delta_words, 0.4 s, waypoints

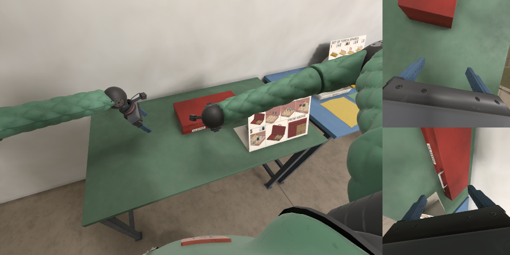R 107 558 547, 13 72 68, -26 -64 72, 100. L -226 593 549, 37 91 21, 33 8 -94, 100. Base. Head -14 49. Camera 794, 0 76 65, 100 0 0

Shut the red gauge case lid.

R right 1 down 1 away 1 tipaway 0 L right 0 tipaway 0 B500500500 E500499
